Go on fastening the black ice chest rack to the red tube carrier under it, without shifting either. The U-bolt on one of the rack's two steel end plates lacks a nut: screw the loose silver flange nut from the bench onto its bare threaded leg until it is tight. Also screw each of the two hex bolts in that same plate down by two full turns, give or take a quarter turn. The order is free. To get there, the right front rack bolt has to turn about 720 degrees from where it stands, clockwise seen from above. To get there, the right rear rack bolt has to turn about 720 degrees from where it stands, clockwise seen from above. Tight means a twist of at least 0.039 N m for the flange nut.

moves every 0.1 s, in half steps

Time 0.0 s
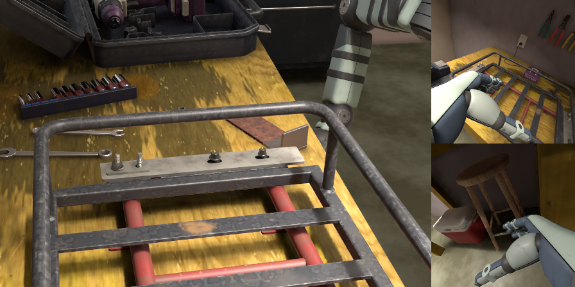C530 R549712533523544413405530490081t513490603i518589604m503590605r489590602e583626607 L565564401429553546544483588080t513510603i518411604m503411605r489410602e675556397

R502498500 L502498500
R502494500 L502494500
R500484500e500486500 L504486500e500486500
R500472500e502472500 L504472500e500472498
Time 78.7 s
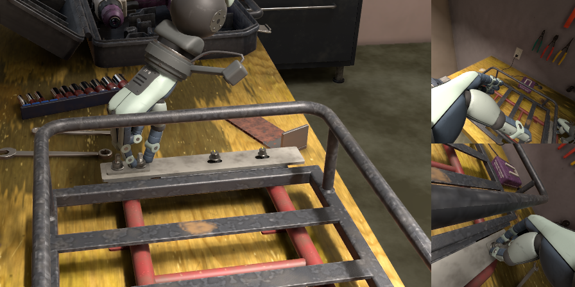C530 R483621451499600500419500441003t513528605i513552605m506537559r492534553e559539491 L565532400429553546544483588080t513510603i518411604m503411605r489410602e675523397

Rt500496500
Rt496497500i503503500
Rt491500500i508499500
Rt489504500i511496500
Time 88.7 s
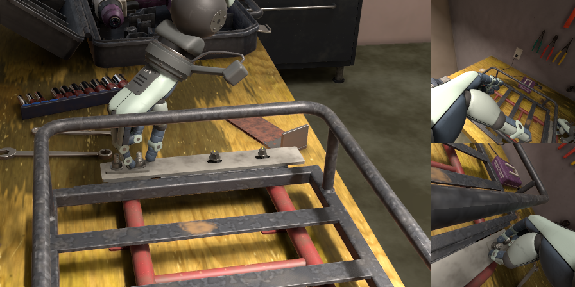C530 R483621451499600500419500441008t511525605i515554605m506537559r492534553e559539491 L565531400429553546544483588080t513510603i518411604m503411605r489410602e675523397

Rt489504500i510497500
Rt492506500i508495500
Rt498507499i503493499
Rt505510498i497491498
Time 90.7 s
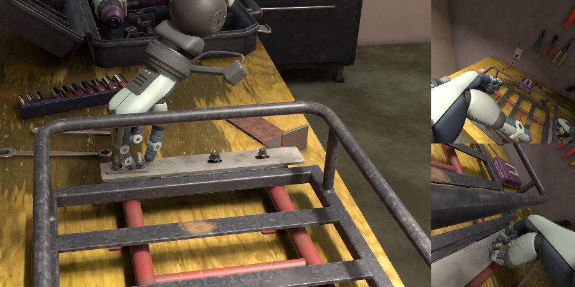C530 R483621451499600500419500441008t509525605i517554605m506537559r492534553e559539491 L565531400429553546544483588080t513510603i518411604m503411605r489410602e675523397

Rt490505500i510496500
Rt495506500i505494500
Rt502509499i499492499
Rt508511498i495489497
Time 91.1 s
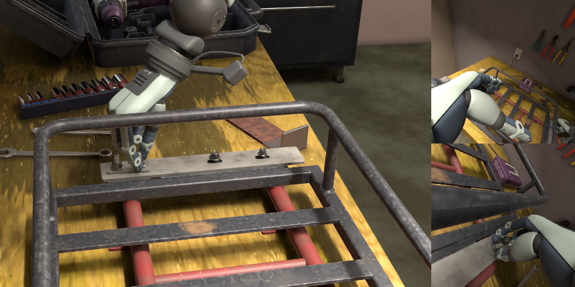C530 R483621451499600500419500441000t503532605i523548605m506537559r492534553e559539491 L565532400429553546544483588080t513510603i518411604m503411605r489410602e675523397

Rt509511498i495489497
Rt509506499i496493498
hold
Rt510507498
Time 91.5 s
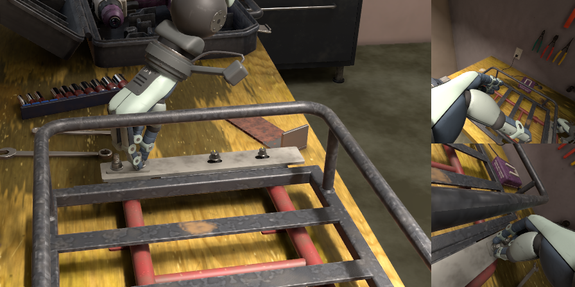C530 R483621451499600500419500441000t505532605i519547606m506537559r492534553e559539491 L565532400429553546544483588080t513510603i518411604m503411605r489410602e675523397

Ri497493496
Rt510509496i497492496
Ri497491496
Ri498490496
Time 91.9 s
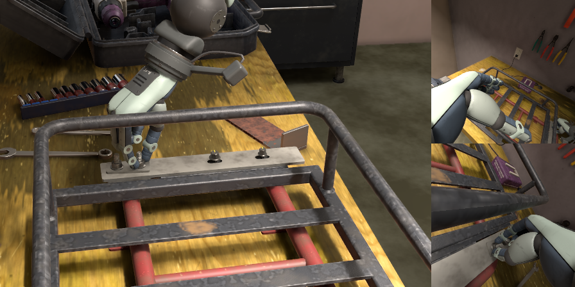C530 R483621451499600500419500441001t510530605i515550606m506537559r492534553e559539491 L565532400429553546544483588080t513510603i518411604m503411605r489410602e675523397

R502500504t507511496
hold
Rt503498500i499503500
Rt502495500i499505500
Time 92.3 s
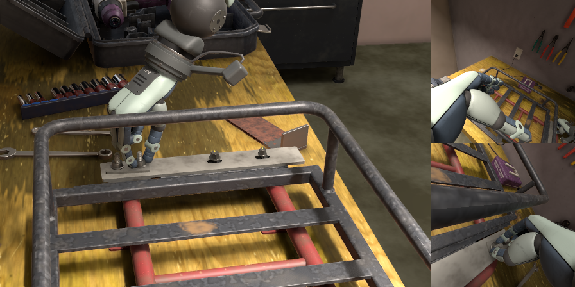C530 R483621451499600500419500441003t513528605i514552605m506537559r492534553e559539491 L565532400429553546544483588080t513510603i518411604m503411605r489410602e675523397

Rt500496500
Rt495498500i503502500
Rt490501500i508499500
Rt489504500i510496500
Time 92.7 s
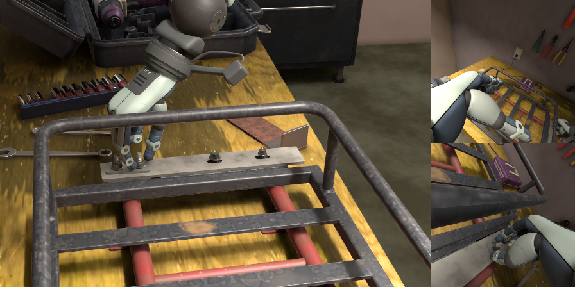C530 R483621451499600500419500441007t507526605i519554605m506537559r492534553e559539491 L565531400429553546544483588080t513510603i518411604m503411605r489410602e675523397

Rt492506500i507495500
Rt499508499i501493499
R502500502t506510498i496491498
Rt510511498i495489497
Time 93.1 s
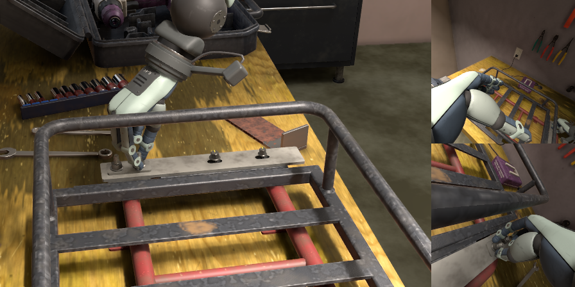C530 R483622451500600500419500441000t504533604i521547605m506537559r492534553e559539491 L565532400429553546544483588080t513510603i518411604m503411605r489410602e675523397

Rt510506499i497493498
Ri497494498
Rt509507498
Rt509507498i497493497
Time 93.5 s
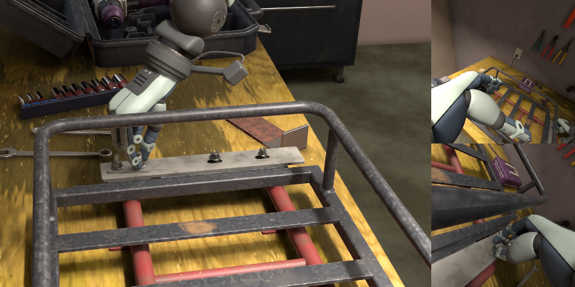C530 R483621451499600500419500441000t507532605i519548606m506537559r492534553e559539491 L565532400429553546544483588080t513510603i518411604m503411605r489410602e675523397

Rt509508497i497492496
Ri497491496
Rt508510496i497490496
hold
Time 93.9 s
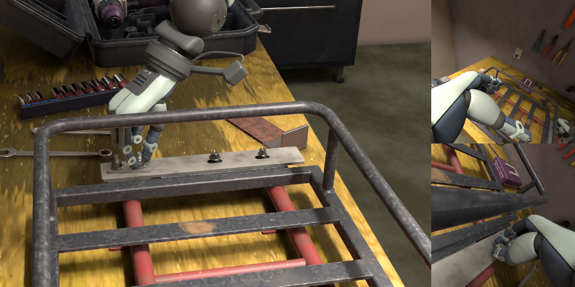C530 R483621451499600500419500441000t509530605i516550605m506537559r492534553e559539491 L565532400429553546544483588080t513510603i518411604m503411605r489410602e675523397

Rt507511496
Rt504499500i499501500
Rt504496500i499505500
Rt503495500
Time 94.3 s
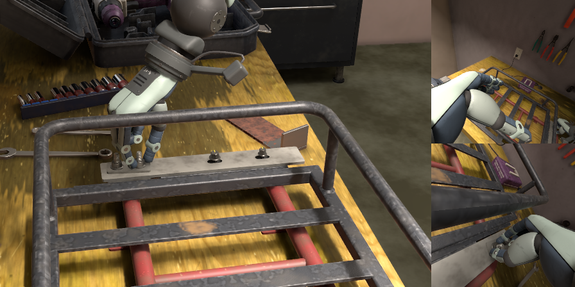C530 R484621451500600500419500441005t513528605i513552605m506537559r492534553e559539491 L565531400429553546544483588080t513510603i518411604m503411605r489410602e675523397

Rt498497500i501504500
Rt492500500i506501500
Rt489503500i510498500
Rt490505500i509495500
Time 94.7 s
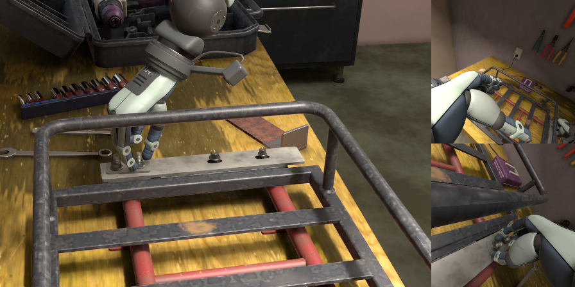C530 R483622451499600500419500441005t505527605i521553605m506537559r492534553e559539491 L565531400429553546544483588080t513510603i518411604m503411605r489410602e675523397

Rt497507500i504494500
Rt504509499i498491499
Rt509511498i495489497
Rt510507499i495492498
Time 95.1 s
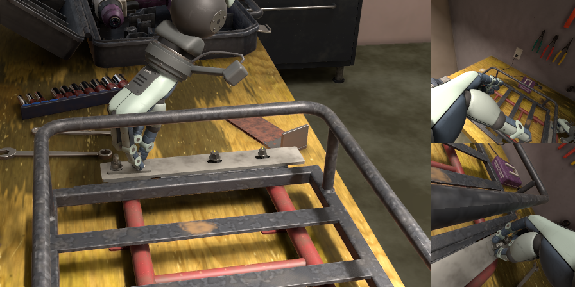C530 R483622451500600500419500441000t504533604i521546605m506537559r492534553e559539491 L565532400429553546544483588080t513510603i518411604m503411605r489410602e675523397

hold
hold
Ri498493497
Rt508507498i498493497
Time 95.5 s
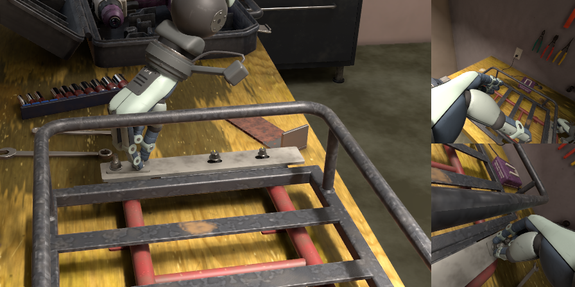C530 R484621451500600500419500441000t506532605i519547606m506537559r492534553e559539491 L565531400429553546544483588080t513510603i518411604m503411605r489410602e675523397

hold
Rt508508497i497493497
hold
Rt508508497
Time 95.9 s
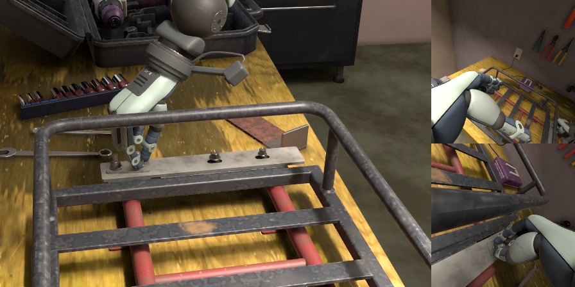C530 R484621451500600500419500441000t507532604i518548605m506537559r492534553e559539491 L565532400429553546544483588080t513510603i518411604m503411605r489410602e675523397

Rt502499500i500502500
Rt500497500i501504500
Rt499495500i502506500
Rt498496500i502504500
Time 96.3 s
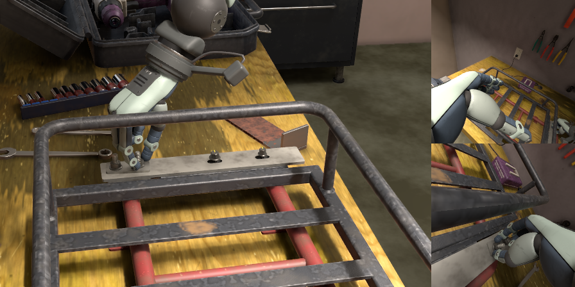C530 R484622451500600500419500441003t507529604i519552605m506537559r492534553e559539491 L565532400429553546544483588080t513510603i518411604m503411605r489410602e675523397

Rt496498500i503502500
Rt495501500i504499500
Rt495503500i504497500
Rt498505500i502496500
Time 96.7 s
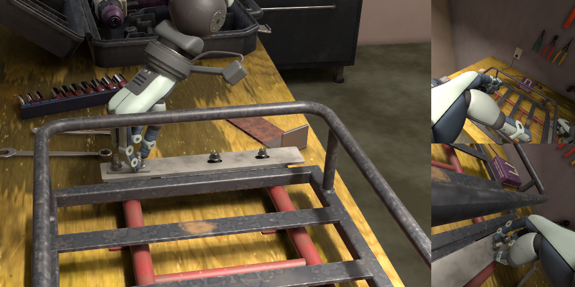C530 R483622451499600500419500441002t501529604i523551605m506537559r492534553e559539492 L565532400429553546544483588080t513510603i518411604m503411605r489410602e675523397

Rt503507500i499494499
Rt508510499i496491498
Rt510510498i495489497
Rt509506499i496493498
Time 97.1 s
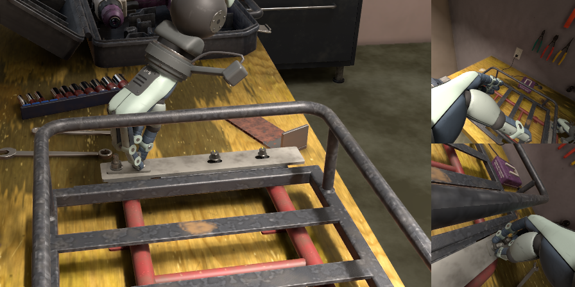C530 R483622451500600500419500441000t504534604i521546605m506537559r492534553e559539491 L565532400429553546544483588080t513510603i518411604m503411605r489410602e675523397

hold
hold
Ri498494498
Rt509506499
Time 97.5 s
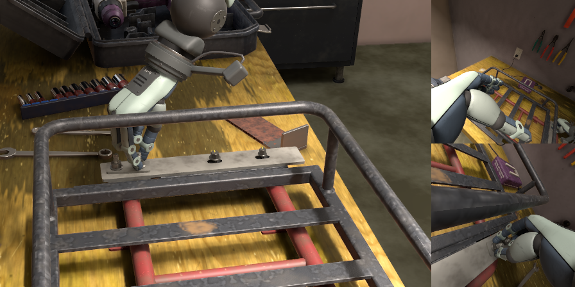C530 R484621451499600500419500441000t505533604i520547606m506537559r492534553e559539491 L565532400429553546544483588080t513510603i518411604m503411605r489410602e675523397

hold
Ri498493497
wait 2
Rt505507498
Rt501501499i501499499
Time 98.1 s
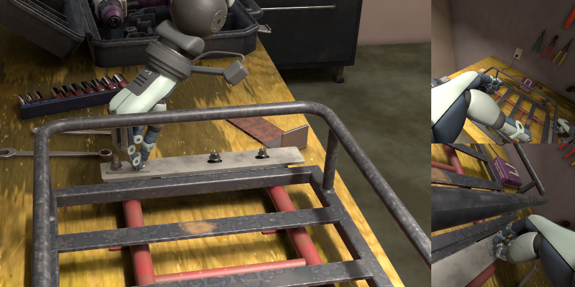C530 R484621451500600500419500441000t505532604i520548605m506537559r492534553e559539491 L565532400429553546544483588080t513510603i518411604m503411605r489410602e675523397

Rt497497500i503503500
Rt498496500i502504500
Rt502495500i499506500
Rt506495500i495506500
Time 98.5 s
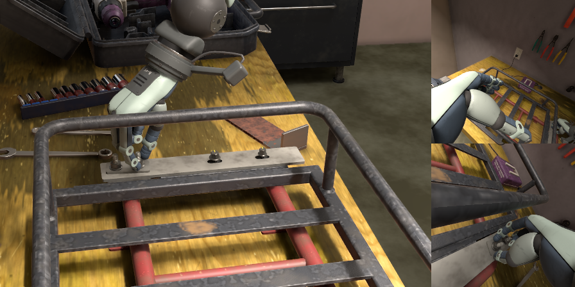C530 R484622451500600500419500441004t505528604i521552605m506537559r492534553e559539491 L565531400429553546544483588080t513510603i518411604m503411605r489410602e675523397

Rt508496500i492505500
Rt499500500i501500500
Rt500499500i499500500m500500501r500500501
Rt504498500i498500500m499500503r500499503
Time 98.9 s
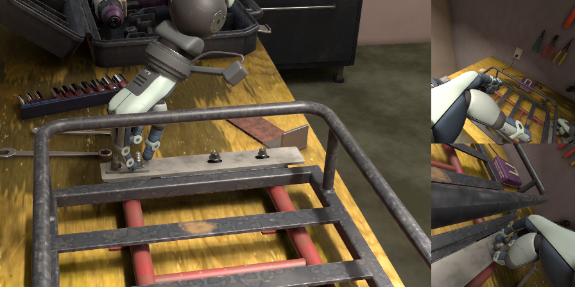C530 R483622451500600500419500441007t508526604i517554605m506537560r492534553e559539491 L565532400429553546544483588080t513510603i518411604m503411605r489410602e675523397

Rt505498500
Rt504498500i497501501
Rt501499500i498501501m500500501
Ri497501501
Ri497501500
hold
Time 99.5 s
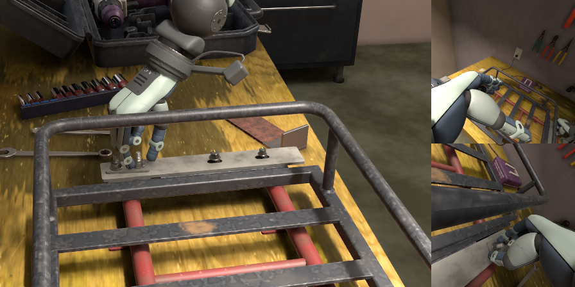C530 R484621451499600500419500441009t513524604i512555606m505537562r492533556e559539491 L565531400429553546544483588080t513510603i518411604m503411605r489410602e675523397

Ri498501500
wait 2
R500500504498490498500
R496500504494482496500
R496500504494480496500i498501499
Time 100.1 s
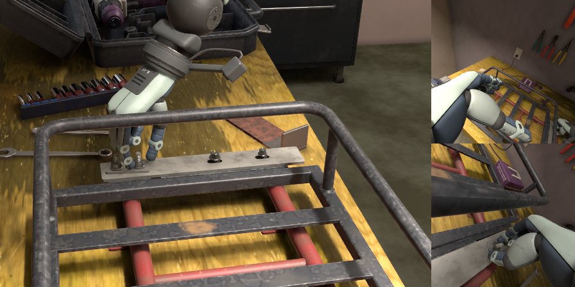C530 R483621451501600499422500437010t513524604i512555606m505537562r492533556e556539494 L565531400429553546544483588080t513510603i518411604m503411605r489410602e675523397

R496500504494482496500
R498500502496488498500
R502500502
hold
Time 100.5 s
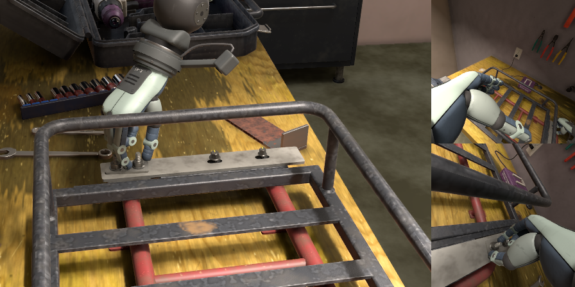C530 R482622451503600496429499429010t513524604i512555605m505537563r492533556e553541496 L565532400429553546544483588080t513510603i518411604m503411605r489410602e675523397

hold
Ri499500500
hold
Rt500503500i500498500
Rt500504500i500496500
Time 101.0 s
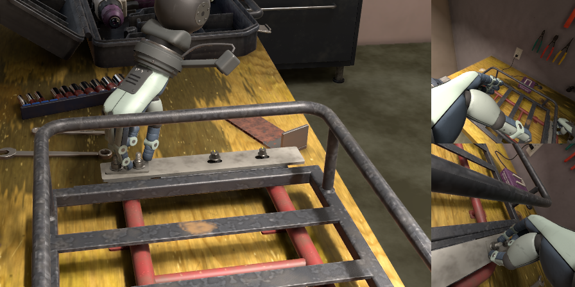C530 R483622451503600496429499429009t513524604i512555605m505537563r492533556e553540496 L565531400429553546544483588080t513510603i518411604m503411605r489410602e675523397

Rt500504500
Rt500499500i501496500
Ri500496500
Ri500496500
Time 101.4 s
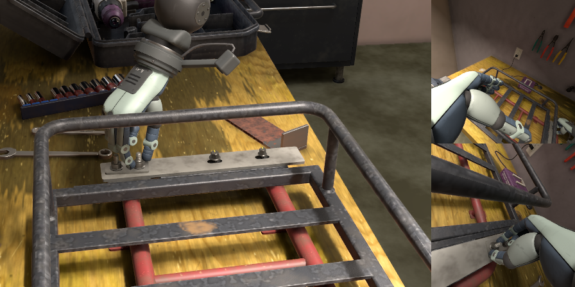C530 R483622451503600496429499429006t512525604i513551605m505537562r492533556e553540496 L565532400429553546544483588080t513510603i518411604m503411605r489410602e675523397

Rt501507498i501495498
Rt502518494i503485493m500500498r500500498
Rt503528488i505476487m500500497
Rt503528487i505475486r500500497
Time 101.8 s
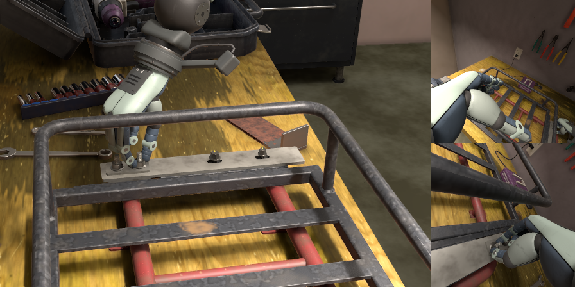C530 R483622451503600496429499429001t513529603i514549604m505537560r492533554e553541496 L565532400429553546544483588080t513510603i518411604m503411605r489410602e675523397

Rm500500497
Rt503526488r500500498
Rm500500497r500500498
Rr500500498
hold
Rm500500498r500500498
hold
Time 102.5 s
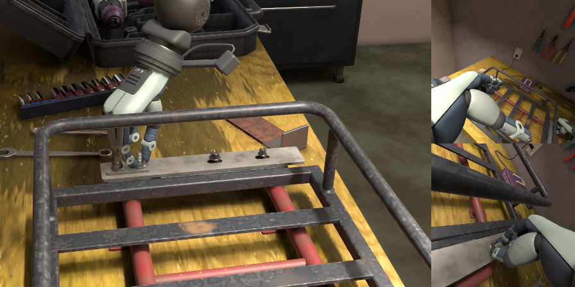C530 R483622451503600496429499429001t513529604i514548604m505537556r492533550e553541496 L565531400429553546544483588080t513510603i518411604m503411605r489410602e675523397

hold
Rm500500498r500501498
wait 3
R502498502500508500500i505475487m500501499r500501499
R502498502500518500500
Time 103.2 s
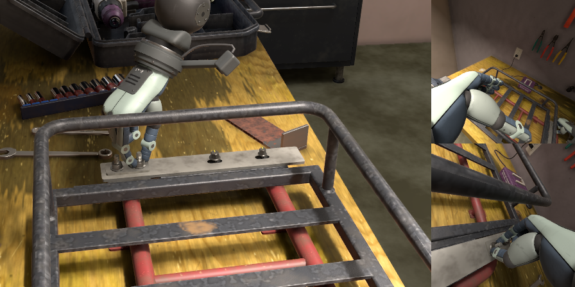C530 R483622451503600496428500431001t513529604i514548604m505538553r492535547e554540496 L565532400429553546544483588080t513510603i518411604m503411605r489410602e675523397

R502498502500520500500
R502498502500520500500
R502498502500520500500
R500498502500520500500
